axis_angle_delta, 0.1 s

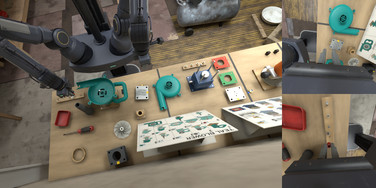R 301 -221 81, 1 -1 -100, -100 0 -1, 13. L 309 268 242, 0 -1 -100, 100 4 0, 18. Base. Camera 714 242 888, -36 -3 -93, 19 98 -10

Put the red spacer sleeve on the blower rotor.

right position: 0.2 0.5 4.8; rotation: 0.56 0.79 0.26 0.3; gripper: 0.0
left position: 0.0 0.0 0.0
base: 0.0 0.0 0.0
